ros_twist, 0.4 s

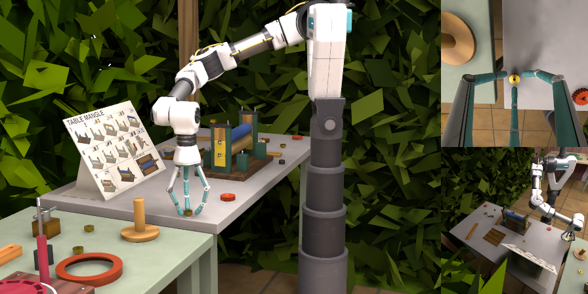R 432 138 19, 0 0 -100, -77 -63 0, 40, tips 0 -26 200, 23 13 199, -23 13 200. Base. Camera 300 1874 634, 2 -97 -24, -100 -2 -1

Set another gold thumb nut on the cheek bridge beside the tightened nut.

twist: {linear: {x: 0.000, y: -0.002, z: -0.003}, angular: {x: 0.00, y: 0.00, z: 0.00}}
gripper: {position: 0.032}
thumb: {thumb_x: 0.000, thumb_y: 0.016, thumb_z: 0.000}
index: {index_x: -0.012, index_y: -0.006, index_z: 0.000}
middle: {middle_x: 0.014, middle_y: -0.007, middle_z: 0.000}
cmd_vel: {linear: {x: 0.000, y: 0.000}, angular: {z: 0.000}}
